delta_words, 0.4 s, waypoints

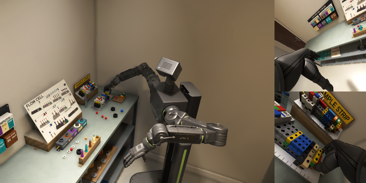R -194 1147 1933, -1 100 0, -94 -1 34, 17, tips 13 20 104, 12 63 105, 5 37 53, -9 36 47, -18 35 43. L 60 842 798, 0 100 0, 98 0 21, 81, tips 13 10 103, 18 -89 104, 3 -90 105, -11 -90 102, -24 -88 86. Base. Camera 1193, 4 49 87, 100 -8 0

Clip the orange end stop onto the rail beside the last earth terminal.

R right 2 up 9 tipaway 0 open 9t499493500i500505500m500499508r500498507l500499505 L right 0 B500500500
